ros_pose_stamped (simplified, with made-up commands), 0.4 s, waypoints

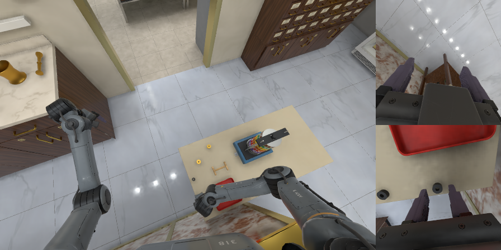R 93 -71 36, 1 -1 -100, -96 -27 0, 40. L 508 431 332, 0 0 -100, 81 -58 0, 94. Base. Camera 216 -6 1011, 36 -4 -93, -11 -99 0
right_pose: {position: {x: 0.0931, y: -0.0706, z: 0.0364}, orientation: {x: 0.796, y: -0.606, z: 0.004, w: 0.001}}
right_gripper: {position: 0.0404}
left_pose: {position: {x: 0.5083, y: 0.4307, z: 0.3319}, orientation: {x: 0.889, y: 0.458, z: -0.002, w: 0.000}}
left_gripper: {position: 0.0940}
base: {forward: 0.0000, left: 0.0000, turn_left: 0.000}

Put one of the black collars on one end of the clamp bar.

right_pose: {position: {x: 0.0959, y: -0.0714, z: 0.0200}, orientation: {x: 0.796, y: -0.606, z: -0.003, w: -0.001}}
left_pose: {position: {x: 0.5083, y: 0.4307, z: 0.3318}, orientation: {x: 0.889, y: 0.458, z: -0.002, w: 0.000}}
base: {forward: 0.0000, left: -0.0001, turn_left: 0.000}
